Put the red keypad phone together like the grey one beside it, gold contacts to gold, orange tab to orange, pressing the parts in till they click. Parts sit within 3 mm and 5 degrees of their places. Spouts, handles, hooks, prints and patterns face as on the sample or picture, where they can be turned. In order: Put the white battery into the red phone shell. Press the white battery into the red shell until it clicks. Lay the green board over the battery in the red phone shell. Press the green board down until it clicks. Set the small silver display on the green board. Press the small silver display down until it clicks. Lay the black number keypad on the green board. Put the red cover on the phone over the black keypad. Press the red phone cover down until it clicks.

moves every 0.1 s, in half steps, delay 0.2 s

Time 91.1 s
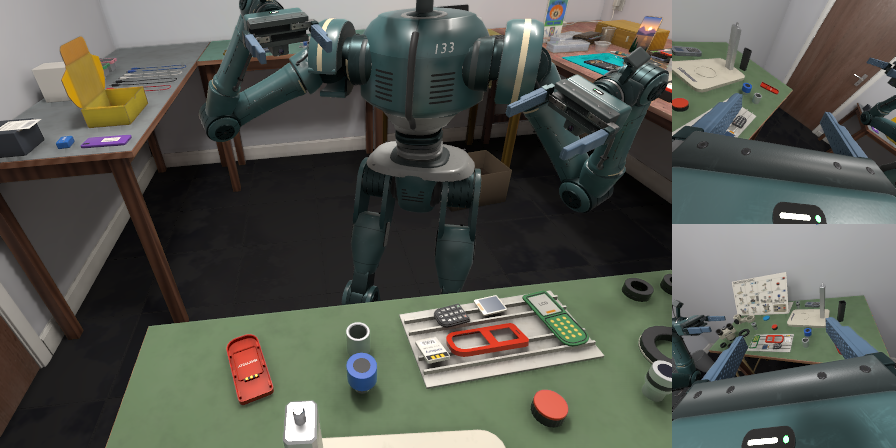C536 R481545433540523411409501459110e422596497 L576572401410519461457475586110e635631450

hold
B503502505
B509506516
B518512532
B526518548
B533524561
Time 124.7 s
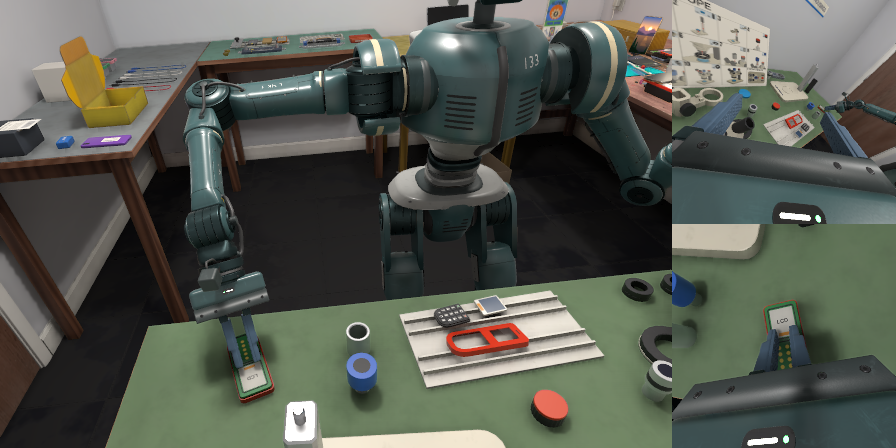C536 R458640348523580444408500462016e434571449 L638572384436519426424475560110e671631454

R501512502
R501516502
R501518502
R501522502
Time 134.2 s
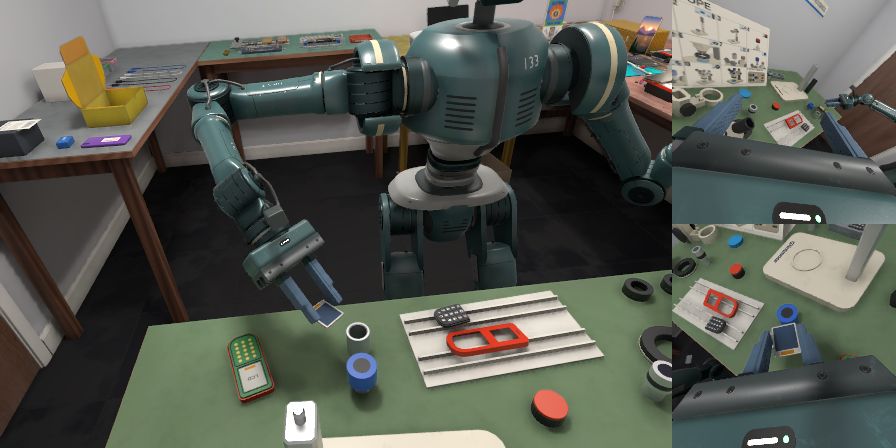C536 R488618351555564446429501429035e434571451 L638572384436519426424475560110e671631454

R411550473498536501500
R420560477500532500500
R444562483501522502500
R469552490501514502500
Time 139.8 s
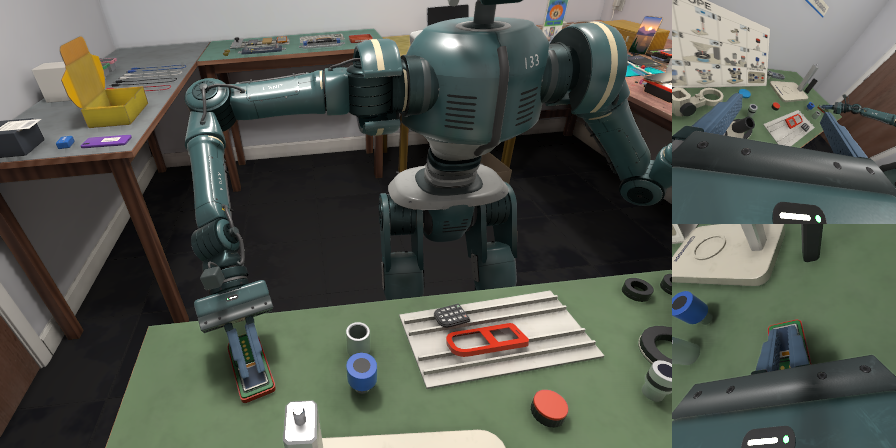C536 R461639343530563429408500461013e434571448 L638572384436519426424475560110e671631454

R524446509500488500500e502506524
R547444517500476500500
R567450521500466500500
R579462526500460500500
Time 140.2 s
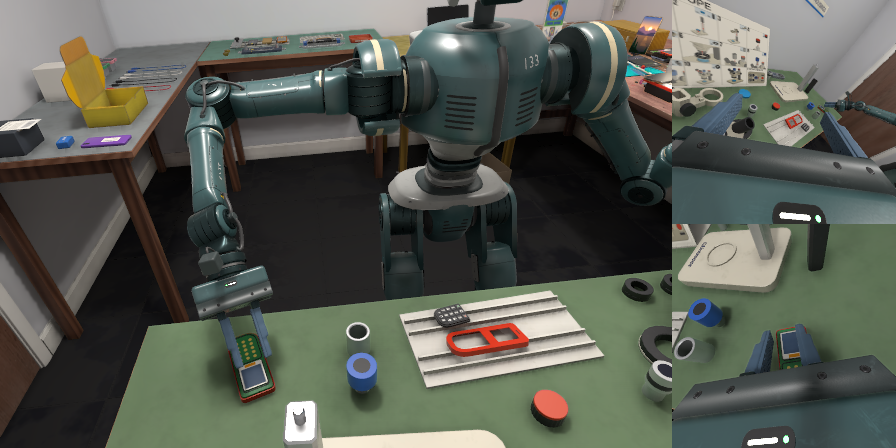C536 R464631343533564430409500458036e434571452 L638572384436519426424475560110e671631454

R581472525500458500500
R581480525500458500500
R578484524500460500500
R579488526500460500500
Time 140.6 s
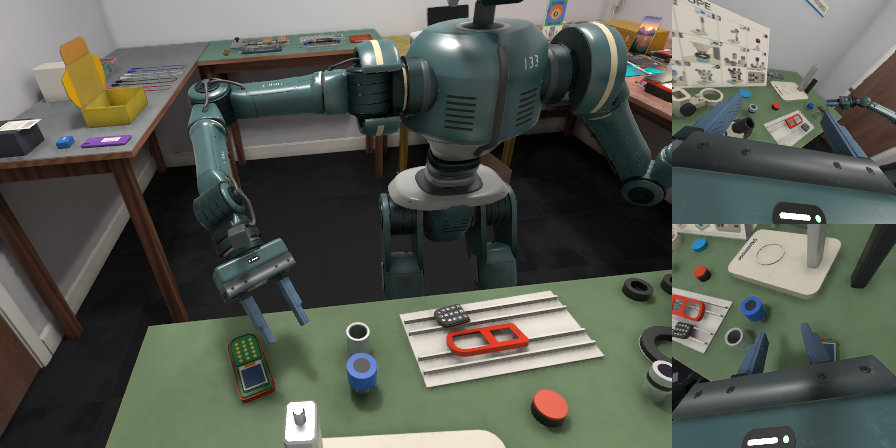C536 R479623348550564441424500435046e434571452 L638572384436519426424475560110e671631454

R579492526500460500500
R578496527500460500500
R578498527500460500500
R579500526500460500500
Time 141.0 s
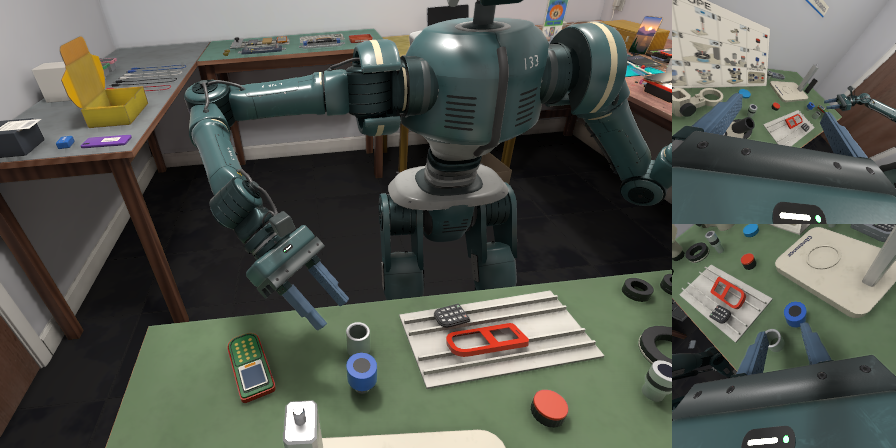C536 R495620354564564458445500416046e435570446 L638572384436519426424475560110e671631454

R579502526500460500500e510488444
R578504527500460500500e514484439 Le498498504
R578508527500460500500
R578512527500460500500
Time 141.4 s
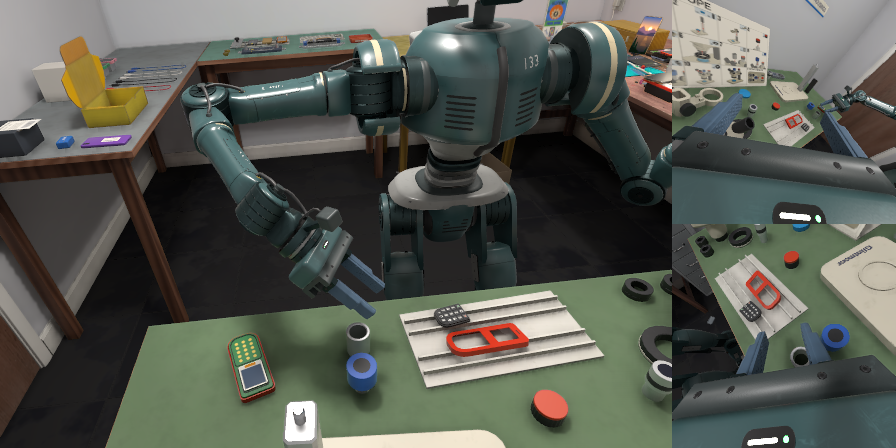C536 R511620360574564478472500404046e436569437 L638572384436519426424475560110e671631454

R578516527500460500500
R577520525500460500500
R575526526500462500500e540494424
R566536522500468500500e542502428
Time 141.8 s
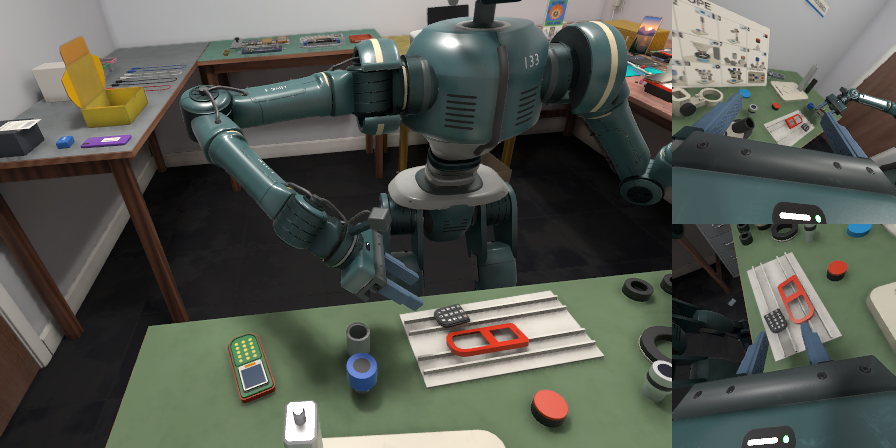C536 R527622365577564500500500400046e441566423 L638572384436519426424475560110e671631454

R551540517500474500500
R529536511500484500500
R512524505500492500500
R503514501
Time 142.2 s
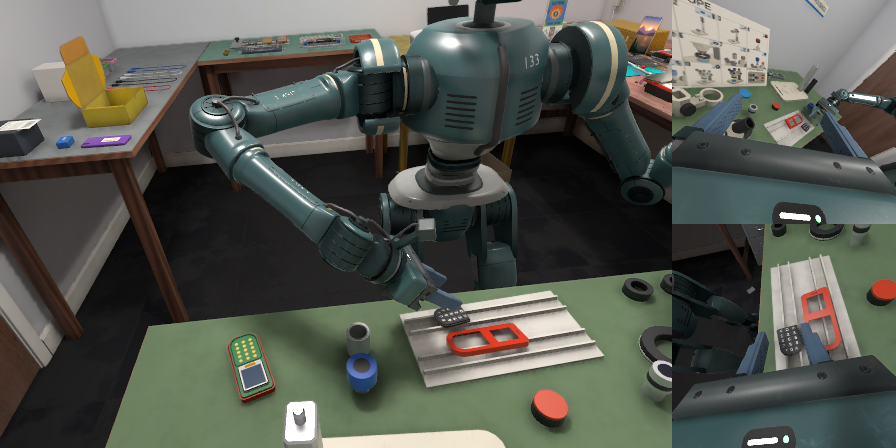C536 R541629370574564519524500403046e449567408 L638572384436520426424475560110e671630454

hold
hold
hold
hold
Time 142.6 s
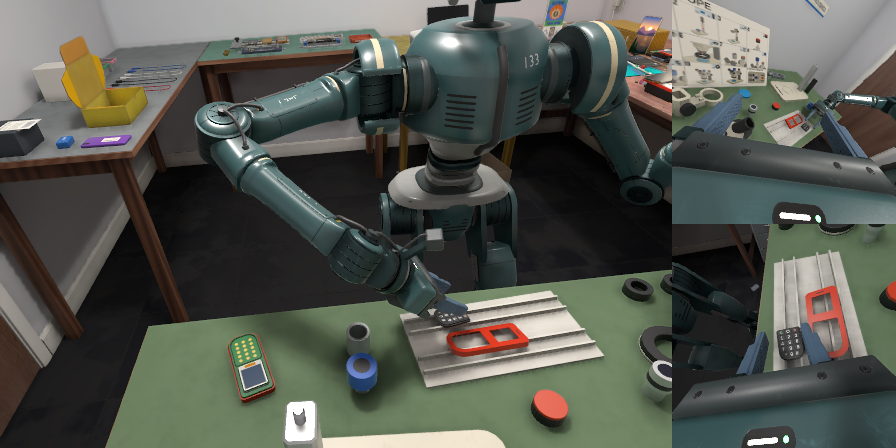C536 R542632371574564521528500404046e450568406 L638572384436519426424475560110e671631455

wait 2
R502512499
R504522495501500502500
R504526495
R502522496
R500520500
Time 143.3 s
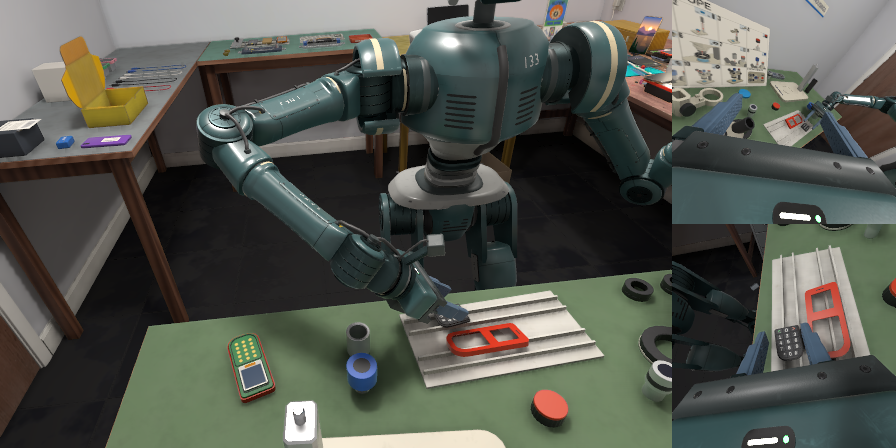C536 R543635370573564522528501404046e451569405 L638572384436519426424475560110e671631454

R500516500
R500510500
hold
hold
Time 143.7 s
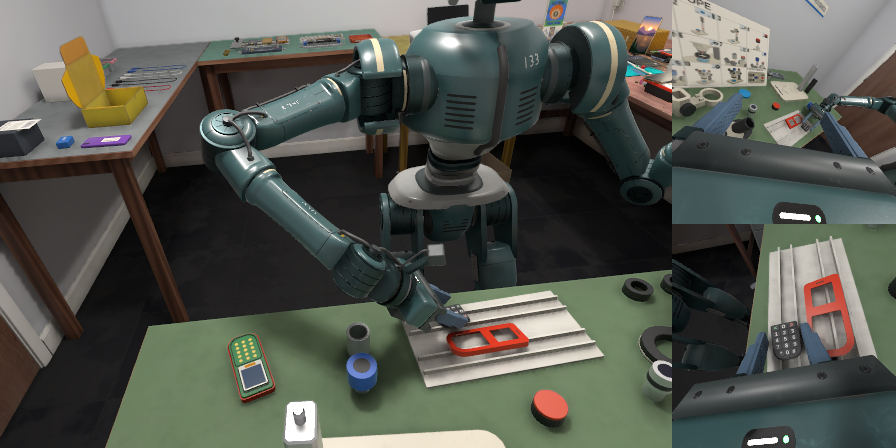C536 R543639370573564522528501404046e452571404 L638572384436519426424475560110e671631454

R500500500500502500487
hold
hold
hold
hold
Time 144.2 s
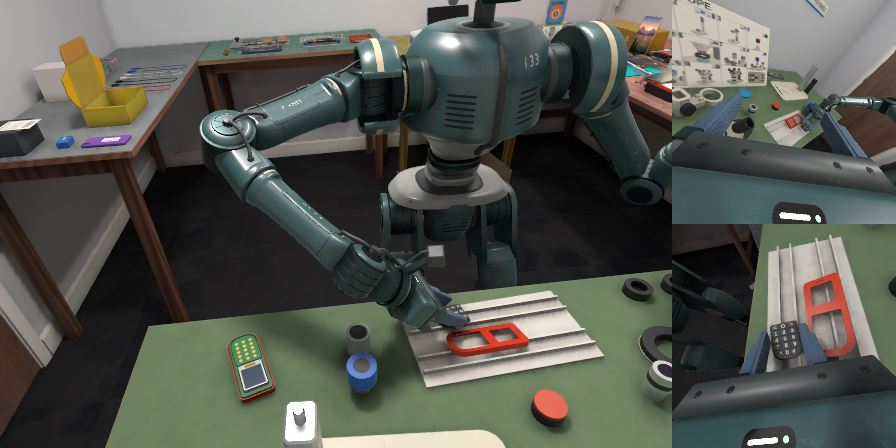C536 R543639370574564521527501404040e452571404 L638572384436519426424475560110e671631454

hold
R500488500
R498474501
R493456499500502500500
R485446497500508500500
R459436493502518499500
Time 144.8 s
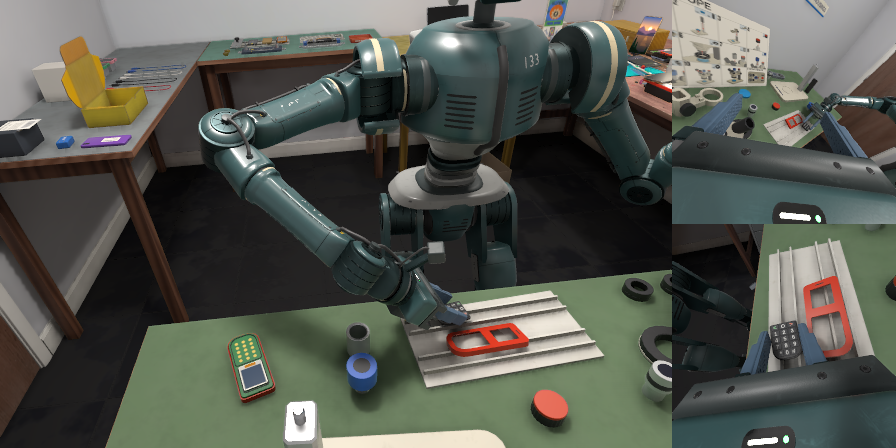C536 R543637370574564521527501404039e451570405 L638572384436519426424475560110e671631454

R437434490502530499500
R421444487500536500500
R420458488500538500500
R417470487502538499500
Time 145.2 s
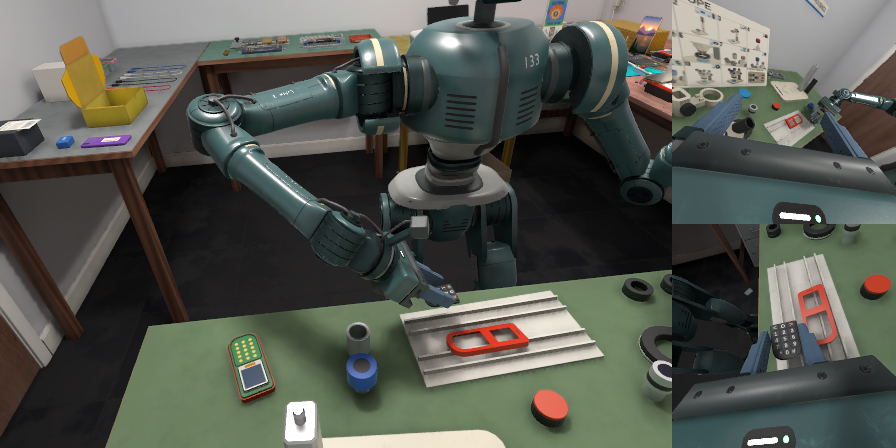C536 R535624369576564512515501401039e445566415 L638572384436519426424475560110e671631454

R417478487500538500500
R417486487500538500500
R419490486500538500500
R419494486500540500500
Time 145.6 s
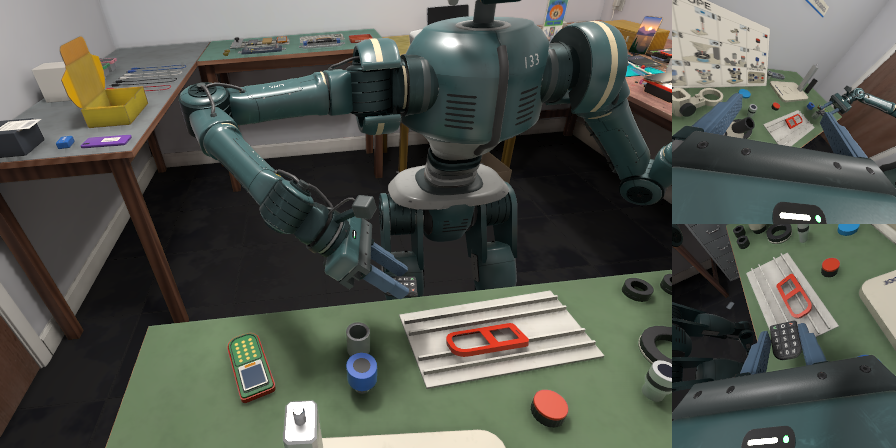C536 R518617366576564491487501401039e437567433 L638572384436519426424475560110e671631455

R417496487500540500500e497522571
R417500487500538500500e498524565
R419504486500538500500
R419508486500538500500
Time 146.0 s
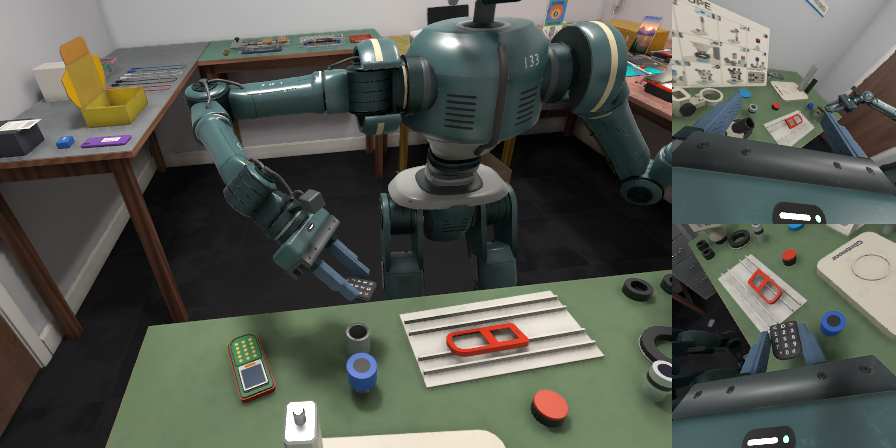C536 R501616363570564470460501409039e434571449 L638572384436519426424475560110e671631454

R417512487500540500500
R416516486498540501500
R417520487500540500500
R417528487500538500500e505510529
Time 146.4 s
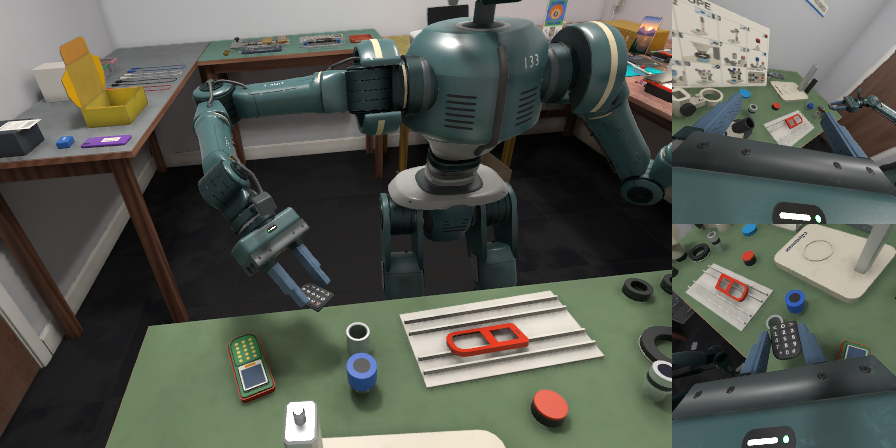C536 R484617360559564452436501423039e435574460 L638572384436519426424475560110e671631454

R417536487500538500500
R420550488500538500500
R428562490500534500500
R448562493499524503500
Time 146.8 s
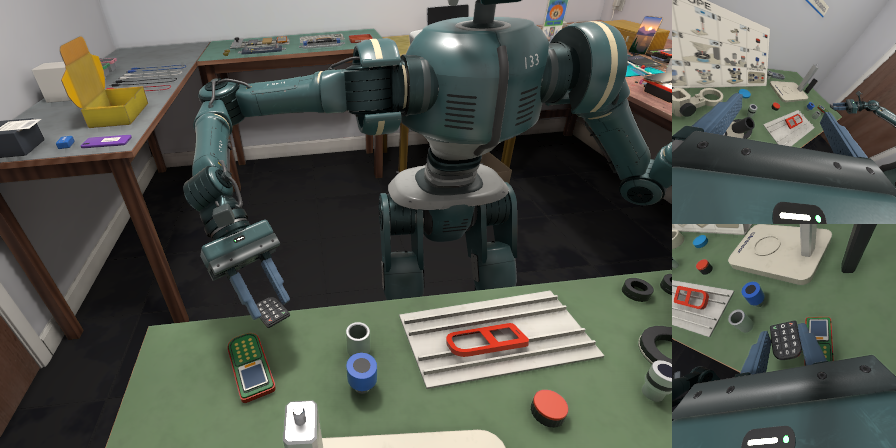C536 R467622358544564437417501444039e436575466 L638572384436519426424475560110e671631454

R469554494499514503500
R487538498
R497520499500502500500
R502506499
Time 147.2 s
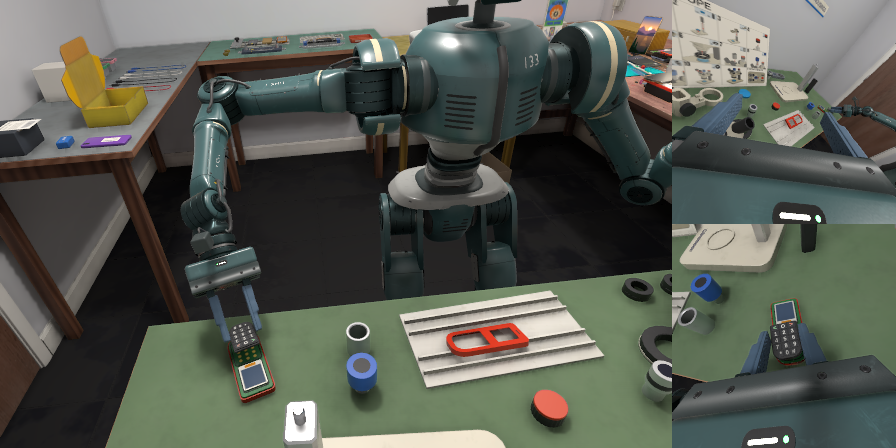C536 R456635356531564430409500459039e435574465 L638572384436519426424475560110e671631454

hold
hold
hold
R500500500
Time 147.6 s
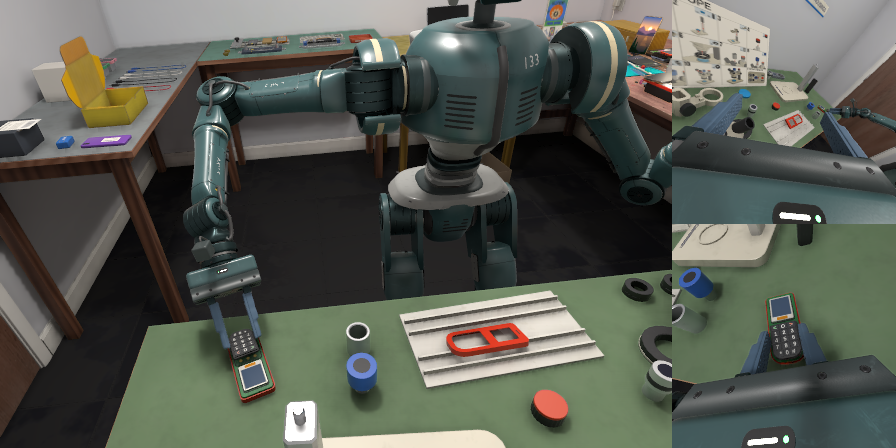C536 R455637356531564430408500460039e435574464 L638572384436519426424475560110e671631454

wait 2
R501504497
R504508495500502500500
R504510495
R502508499
R500506500
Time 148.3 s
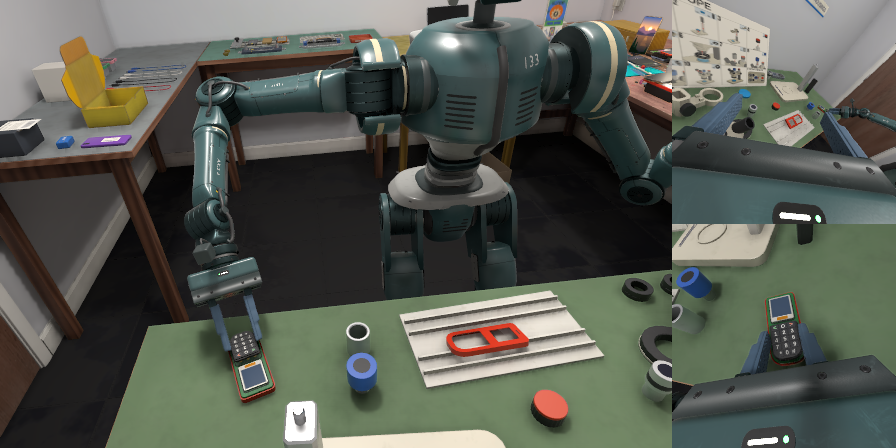C536 R456638355530564429408500461039e435574464 L638572384436519426424475560110e671631454

R499504498
hold
R500502500500500500510
R501502502500500500505
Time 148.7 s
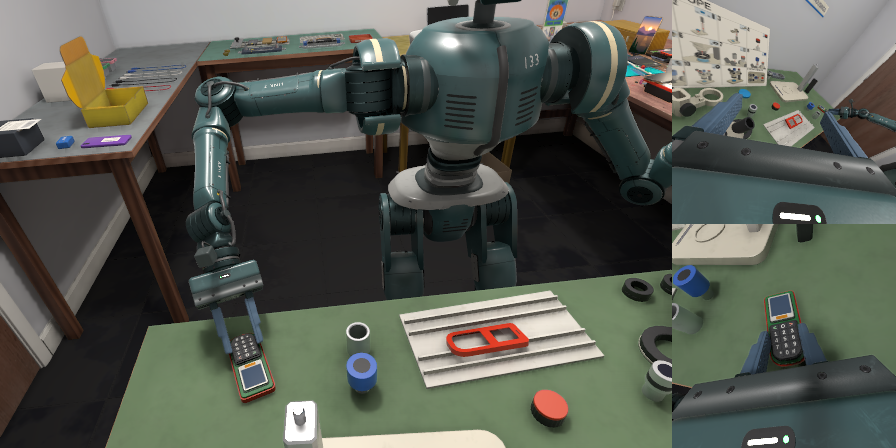C536 R456639355530564429408500461039e435574463 L638572384436519426424475560110e671631454

hold
R500500500
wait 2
R500488500
R502474499500500500516
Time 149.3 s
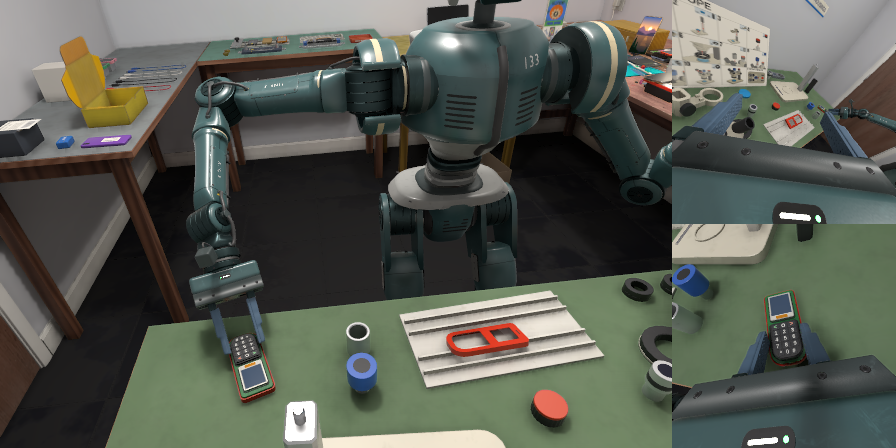C536 R456640355530564429408500461044e435574463 L638572384436519426424475560110e671631454

R512458500500496500500e502504512
R526450501501490502500
R553444500498480504500
R579448501497470506500
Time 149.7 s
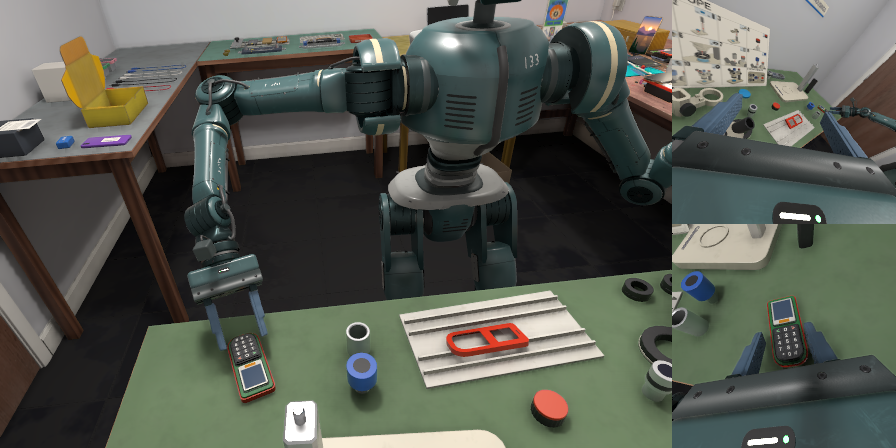C536 R457635355531564430408500460060e435574464 L638572384436519426424475560110e671631454

R592458500497464506500
R597468500494462506500
R597476500494462506500
R597480500494462506500
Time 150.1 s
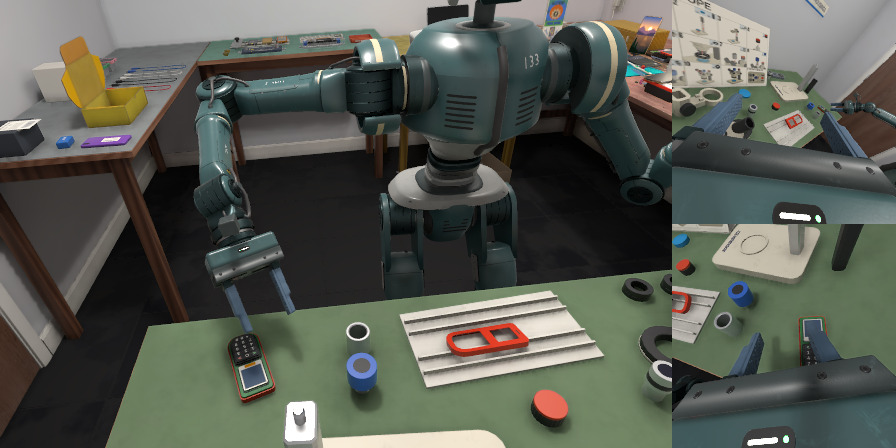C536 R471624355541564435417496444060e435573463 L638572384436519426424475560110e671631454

R595486501496460505500
R595492501495460503500
R595494501493462504500
R595496501493464504500
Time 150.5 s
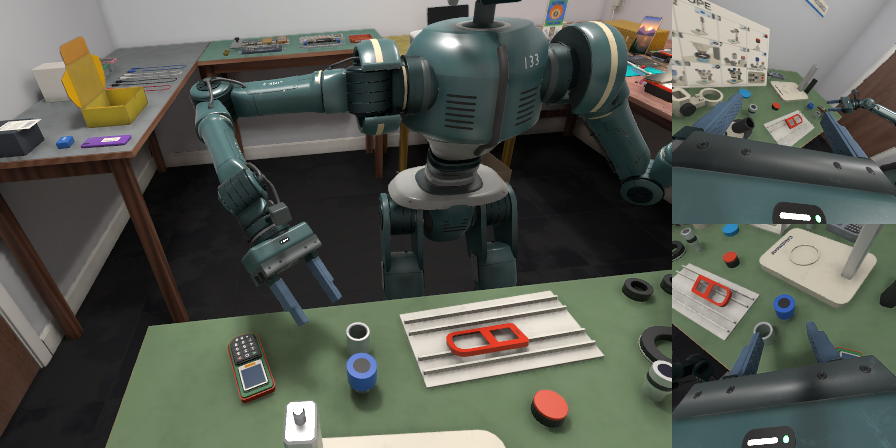C536 R491620356555564446436490424060e434571454 L638572384436519426424475560110e671631454

R593498502492464502500
R593500502492462502500
R593504502492462502500e519484420 Le500502500
R592506500492462502500
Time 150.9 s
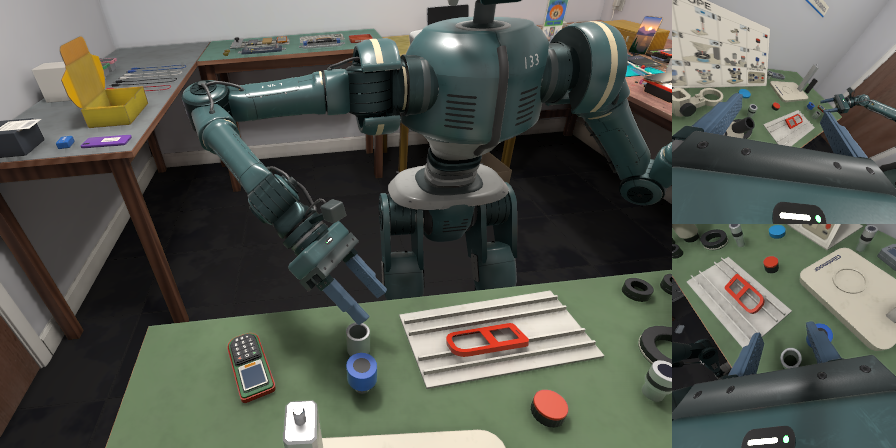C536 R510619356566563459459485410060e435569441 L638572384436519426424475560110e671631454

R591510499492464502500
R593516502493462499500
R592522503493462499500
R589528502493464499500
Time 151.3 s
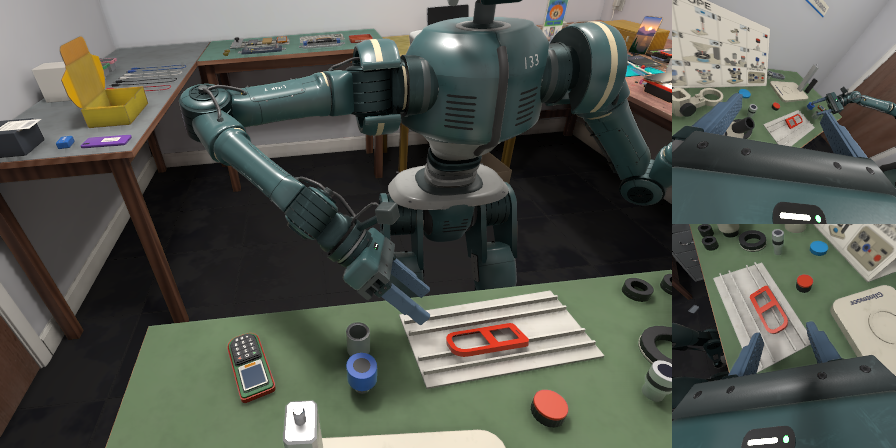C536 R530621356574562475485479403060e440566424 L638572384436519426424475560110e671631454

R574536501493470499500
R556540501495478498500
R532534500497488499500
R513522499
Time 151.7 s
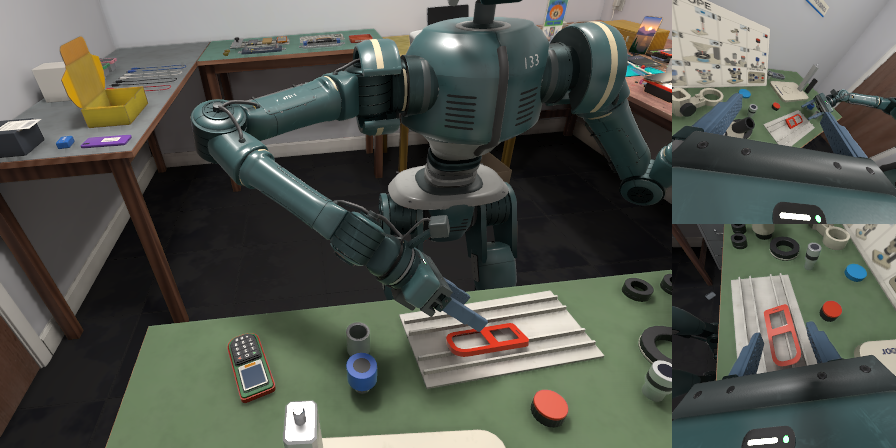C536 R547627357579561492510474404060e449569407 L638572384436520426424475560110e671631454

R503512501
R500504500500500500500
hold
hold
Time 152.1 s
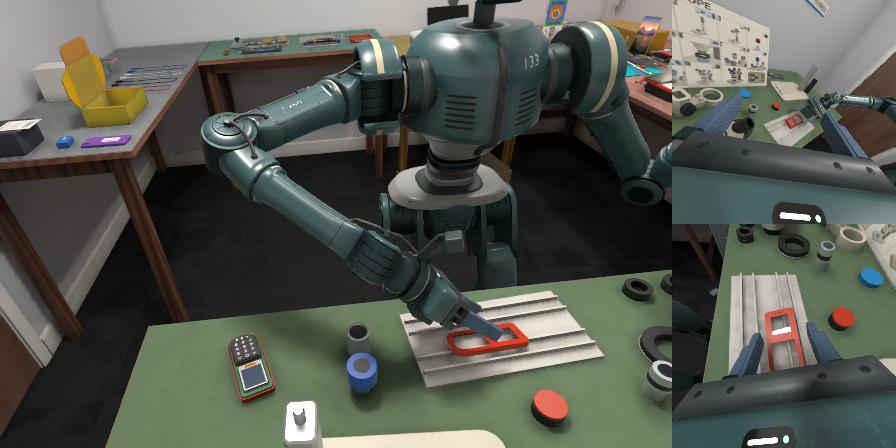C536 R552632357579561495515473405060e453572403 L638572384436520426424475560110e671631454

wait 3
R504512500501500502500e507496492
R510524501502500503500
R512526500
R509524500501500502500
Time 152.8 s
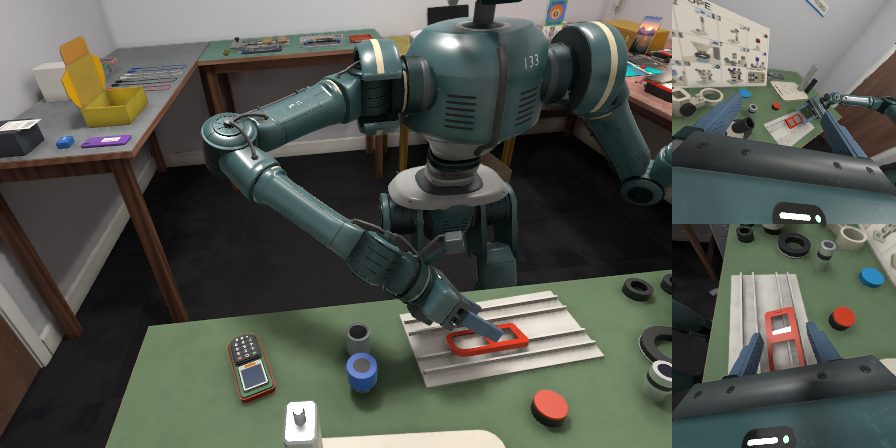C536 R552633357579561496515474405060e453572403 L638572384436519426424475560110e671631454

R503520498
R502518499
hold
hold
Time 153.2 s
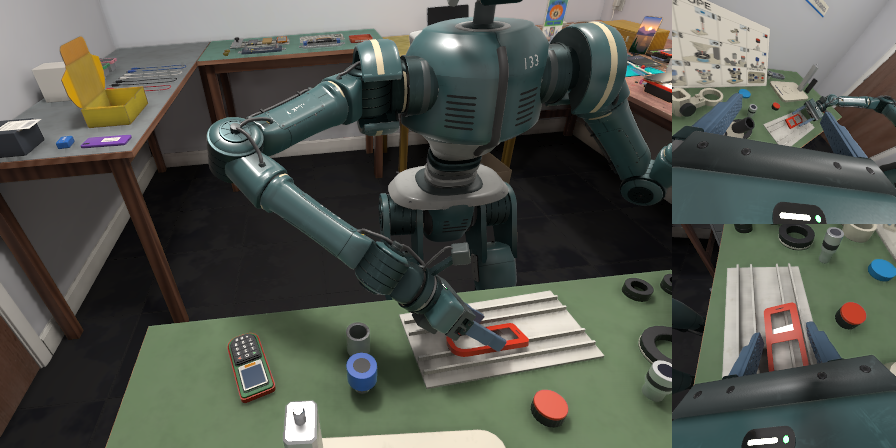C536 R554638357578562497516475405060e456573400 L638572384436519426424475560110e671631454

R500500500
R500500500500500500487
hold
hold
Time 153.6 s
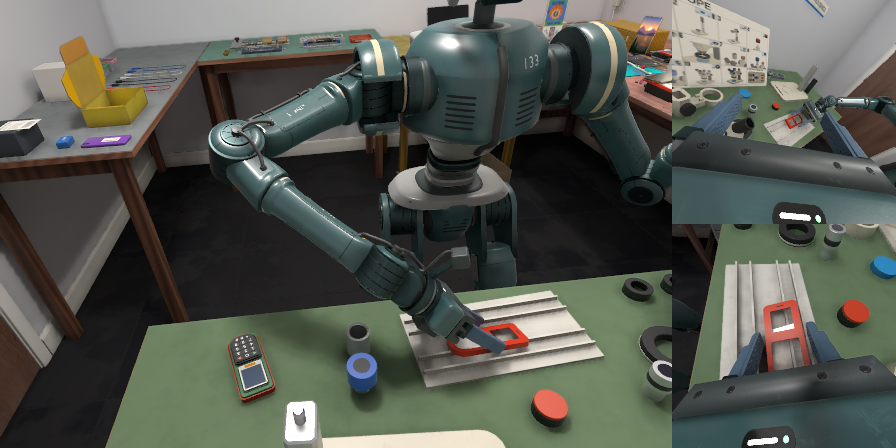C536 R554639357578562496516475405060e456574400 L638572384436519426424475560110e671631454

hold
hold
R500500500500500500494
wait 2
R500488500
R497476499
R493460499500502500500
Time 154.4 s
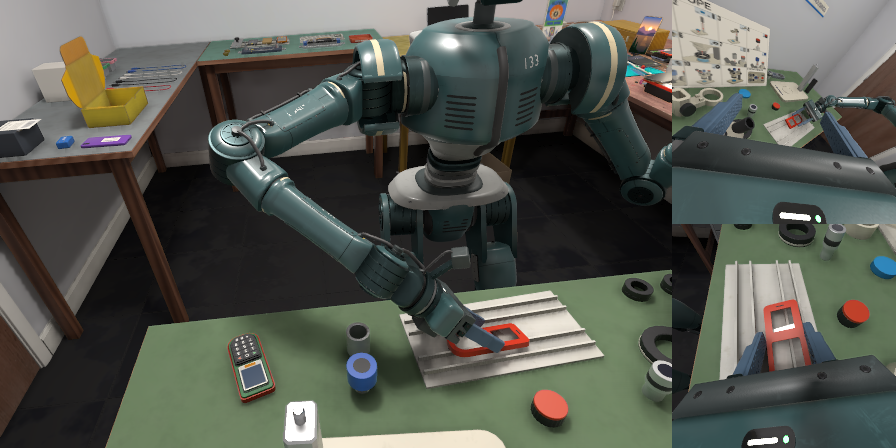C536 R554639357578562497516475405053e456574400 L638572384436519426424475560110e671631454

R484448500502506499500
R460436498504516500500
R436434497504526500500
R419444495507532501500e448468575
